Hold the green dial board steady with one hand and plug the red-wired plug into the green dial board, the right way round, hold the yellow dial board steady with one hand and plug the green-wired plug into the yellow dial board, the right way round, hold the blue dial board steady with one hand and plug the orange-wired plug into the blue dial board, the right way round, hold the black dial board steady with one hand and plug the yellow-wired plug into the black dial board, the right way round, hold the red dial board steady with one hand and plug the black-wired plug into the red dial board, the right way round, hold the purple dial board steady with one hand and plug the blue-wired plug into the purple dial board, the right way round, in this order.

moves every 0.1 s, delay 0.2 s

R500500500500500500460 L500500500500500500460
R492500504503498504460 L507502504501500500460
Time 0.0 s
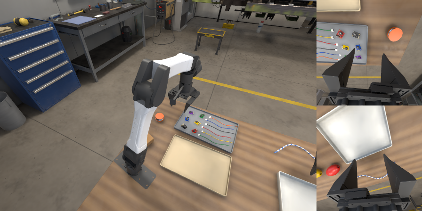C545 R642640294498600499421499562075 L525641383499600497421501561075

R479500509508494511460 L518506510503500499463
R464499514513491519500 L531511516504501498500
R451496519518489525500 L542515520506502497500
R447489523522488528500 L548516521507502496500
R446483523524488529500 L550516522507501495500
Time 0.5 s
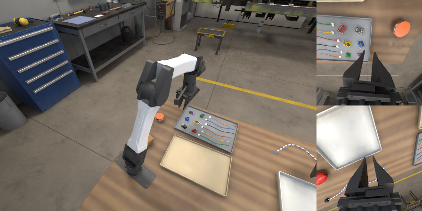C545 R630640299474596512419472552019 L535644388502600501422501563024

R449478521525490528500 L550517519506501495500
R450474518526491528500 L551519517507501495500
R456471516524493526500 L547522512506501496500
R463471514522495523500 L543523508505501496500
R474476510517497516500 L533524505
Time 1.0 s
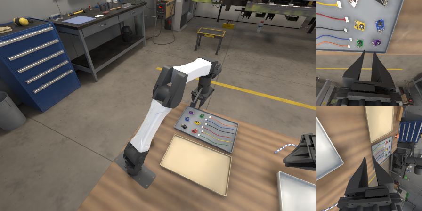C545 R606631309431562537441422519019 L558651395510599510424501564024

R484483505511498509500 L521524503502500499500
R492489502507499504500 L511520503501500500500
L506513503
L503509501
hold
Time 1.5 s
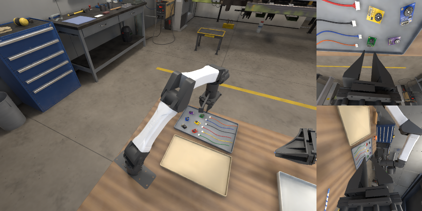C545 R600625312421544543454411506019 L566658395512599511424502565024

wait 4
L501507499501501501500
L500507498501502501500
L499509497501503501500
L500507498
L501503500
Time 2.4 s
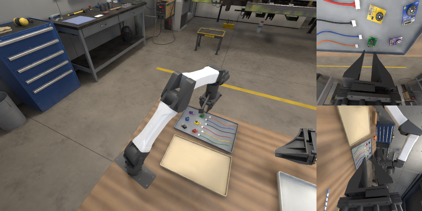C545 R600625312421544543454411506019 L566660395512599511425502566024

L502499501
L502498501503502499500
L501497501502502499485
L501495501502501499500
hold
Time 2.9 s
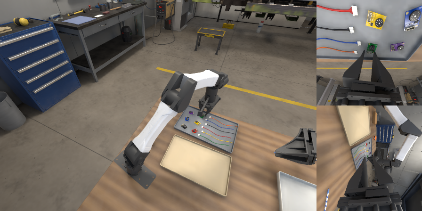C545 R600625312421544543454411506019 L566664394511599511426501568022

L502495500502501499496
L502495500
L502495500502500499496
L502495500502500499504
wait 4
R497496500 L501478500502501498500
R496497499502499500500 L501462496503505498500
R496500499500499501500 L506453483503519497500
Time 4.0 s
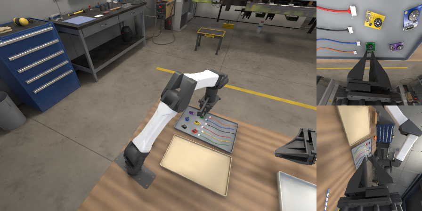C545 R600625312421544543454411506019 L566663394511599511426501568013

R497502499499499502500 L513454469504534496500
R498502499499498502500 L520461459505545495500
L522470453506550495500
R498502500499498501500 L521478451505552496500
R499502500499498501500 L520481450505552496500
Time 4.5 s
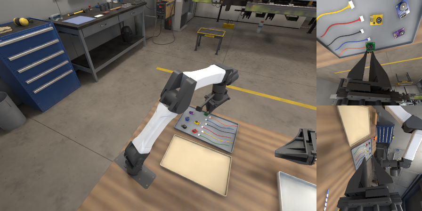C545 R599625311421543542454411505019 L570649384518598509458499591013

R499502499 L518482450506552495500
R499502499499498501500 L515481448507552495500
R498502498498498501500 L515480446507552493500
R499502498 L515480444507552492500
R499502499 L513481443507551491500
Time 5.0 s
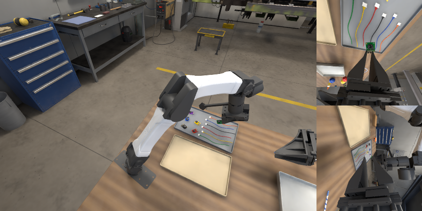C545 R599626310419543540455411505019 L579641358527596496551489585013

R498503499498498500500 L511484442507551490500
R498504498 L507485441507552489500
R498504498498498500500 L503486442507550489500
R497504498498498501500 L500485444506545489500
R494505499497497502500 L499486450504538490500
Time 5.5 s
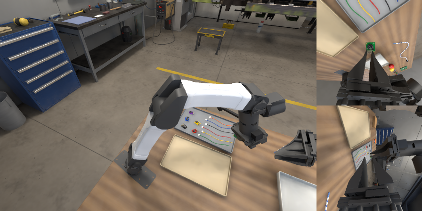C545 R599626310418543539456411506019 L584635331530594482595472514013

R489508503497497503500 L498489463503528492500
R485509506498497503500 L499492474502519494500
R488507506 L499494485500510495500
hold
hold
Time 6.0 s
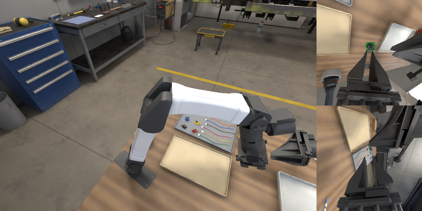C545 R595628311416542535457410506019 L583632313528592473586463465013

hold
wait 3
R486503496501496501500 L493496491503503499500
R475502491502491500500 L484497486507505501500
R467502486502489500500 L479497482509507501500
R468499484502489499500 L478497484508507501500
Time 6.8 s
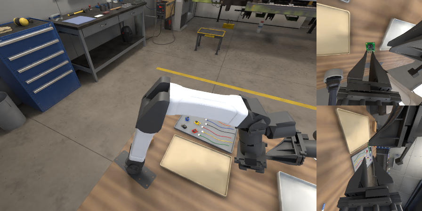C545 R590629310414541530458409504019 L580632310527593475584464460013

R474498486502491499500 L480497489506505501500
R483497490502494499500 L484497494505503501500
R491498494
R495499496502498499500 L493498499502501501500
hold
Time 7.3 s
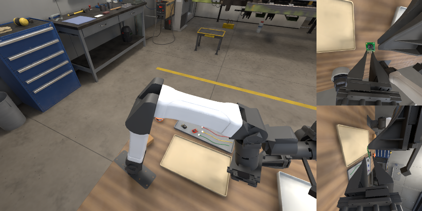C545 R580630305411541520458409499019 L574631305525595481581469451013

hold
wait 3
R495499499502500500500
R491499499501500501500
R488500500
R488500502
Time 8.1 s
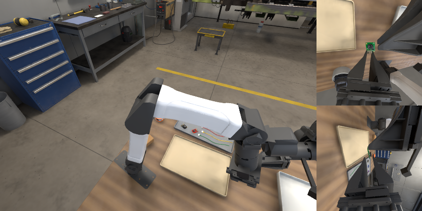C545 R579630305411541520458409498019 L574631305525595481581469451013

R489500502502501501500
R491499502
R492498501
R493498501
hold
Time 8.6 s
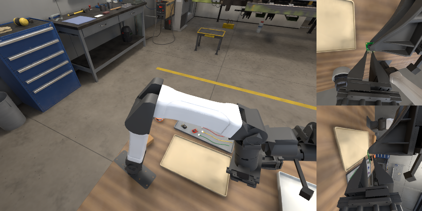C545 R575632306411540521459409499019 L574631305525595481581469451013

hold
hold
R497496499501500500481
hold
hold
R498498499502499500500
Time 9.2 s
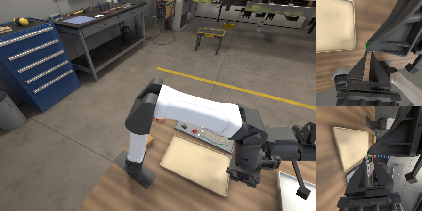C545 R573632306411540521459409499009 L574631305525595481581469451013

hold
hold
L495498501501500500510
hold
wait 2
R498499499501500500500 L496496502501499500500
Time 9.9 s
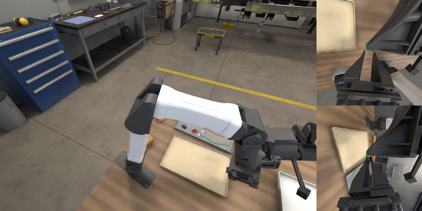C545 R573632306411540521459409499007 L574631305525595481581469451023

R501505499495502500500 L494486510500493500500
R503510498487505500500 L492477521499485501500
R503513498475509501500 L492483539498472504500
R502514500465513503500 L493497557497461507495
R497509503459515504500 L493512564496455509500
R490500505457515505500 L494521563496454510500
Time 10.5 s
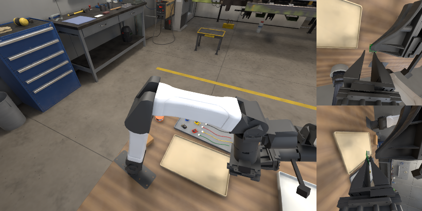C545 R574634306412543519462410522007 L571627315525596485593472474023

R487493508458515507500 L496526560495456509500
R485489510460515508500 L498527560496459507500
R483486511463513507500 L496528560497463506500
R482484510464512507500 L495529560498466505500
R482481509467511507500 L491532559499470505500
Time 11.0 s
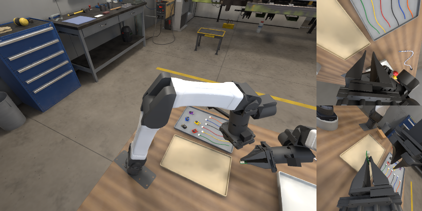C545 R569631309411543513485444582007 L569638344518598494588487546018

R484479508471510506500 L489535557500474505500
R486481507476508505500 L487535549500479506500
R489483505481506504500 L488532539500484505500
R493486503488504503500 L491528526499489505500
R495487501494502502500 L495525516499494504500
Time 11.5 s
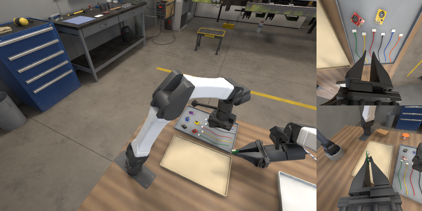C545 R562626313409540507503488599007 L564652367510599497563496578018

R497489500499501501500 L498517510500497503500
L501509506
hold
hold
hold
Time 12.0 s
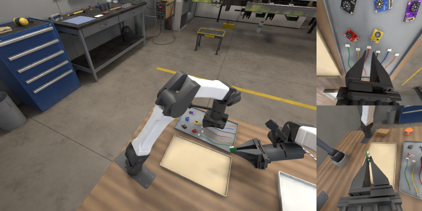C545 R561624314408539506507502600007 L560661373504600496556501583018

R498492500
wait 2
L501508502500497500500
L500511499498496501500
L499513498498495502500
L500514499
L500513499499497501500
L500512499499498501500
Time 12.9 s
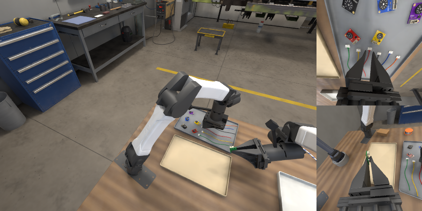C545 R561624314408539506507502600007 L560663372503600494552503585018

L499511499498499502500
L499511499
L500509499
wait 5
L500509499499500502482
hold
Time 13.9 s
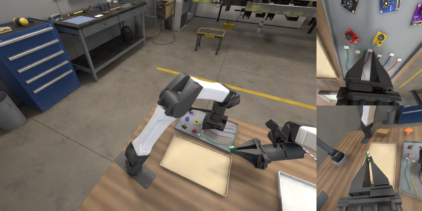C545 R561624314408539506507502600007 L560665372503600494551504586018

hold
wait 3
L501486499499499500500
L501462496500495498500
L500447483501483496500
L498441470501468494500
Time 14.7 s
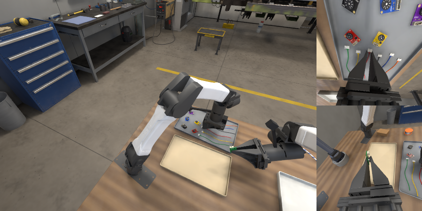C545 R561624314408539506507502600007 L560662371501600493550505586011

L499446460500457493500
L501455455498451492500
L501462453495449492500
L500466452493449493500
L501468454491449493500
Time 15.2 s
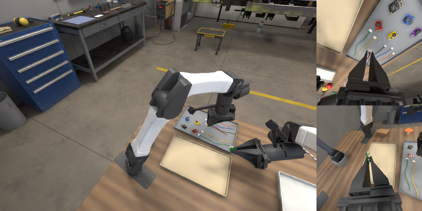C545 R561624314408539506507502600007 L560641356513599497489504599011

L502468456489449492500
L503468459488450492500
L504468462487451491500
L505471467487457492500
L505476474488464493500
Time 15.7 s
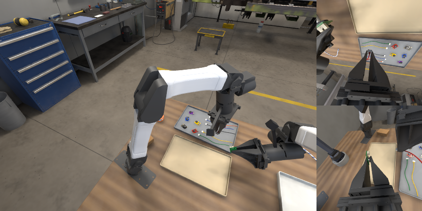C545 R561624314408539506507502600007 L560626336526596498419523553011

L505488478491475495500
L503499480495484496500
L502502486498492498500
hold
L501497499501499498500
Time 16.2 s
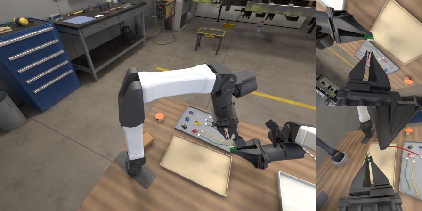C545 R561624314408539506507502600007 L562620324534594498406534506011

hold
hold
hold
hold
hold
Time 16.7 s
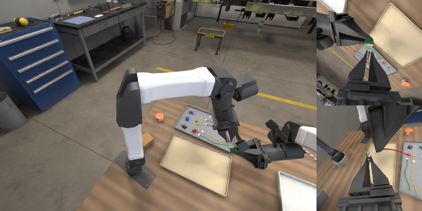C545 R561624314408539506507502600007 L562620324534594498406534505011

hold
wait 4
R499494501501501501500 L503497498499500498500
R499495503500502502500 L504495496498500497500
R498494503 L505495495498500497500
R498494502500501502500 L505495497498500497500
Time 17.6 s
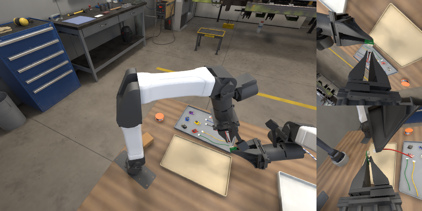C545 R561624314408539506507502600007 L562620323534594497406534505011

L505495497
R499495501 L505495497499501496500
hold
hold
L502497498
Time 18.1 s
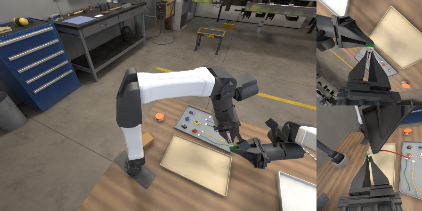C545 R561624315408538507509503600007 L563619322536593496407536504011

hold
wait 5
R500496501499501502500 L499498499500501500500
R499496501498501502500 L496500500501502501500
L496500499
hold
